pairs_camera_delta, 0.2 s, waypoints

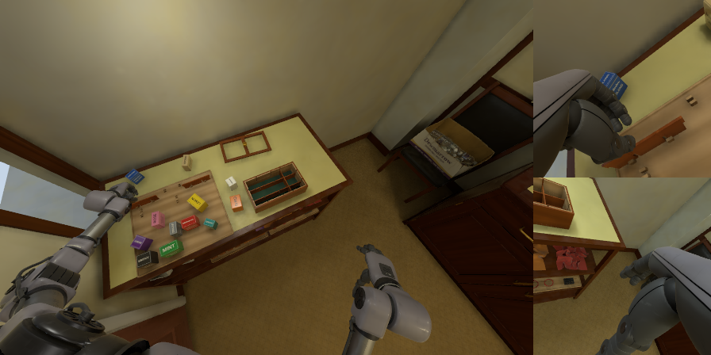R 318 301 610, 0 47 88, 34 -83 45, 96, tips 15 -12 123, 26 105 124, 5 106 125, -16 106 122, -40 102 103. L -648 93 884, 0 47 88, 42 80 -43, 13, tips 15 -33 124, 22 -61 125, 5 -61 125, -11 -40 65, -27 -38 59. Base. Camera 1783, 0 -47 -88

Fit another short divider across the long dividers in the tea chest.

R: position x=+0 y=+0 z=+0 rotation rx=+0.0 ry=+0.1 rz=+0.1 thumb thumb_x=+0 thumb_y=+0 thumb_z=+0 | L: position x=+0 y=+9 z=+15 grip=+1 thumb thumb_x=+0 thumb_y=+0 thumb_z=+0 index index_x=+0 index_y=+0 index_z=+0 middle middle_x=+0 middle_y=+0 middle_z=+0 ring ring_x=+0 ring_y=+0 ring_z=+0 little little_x=+0 little_y=+0 little_z=+0 | base forward=+0 left=+0 turn_left=+0.0
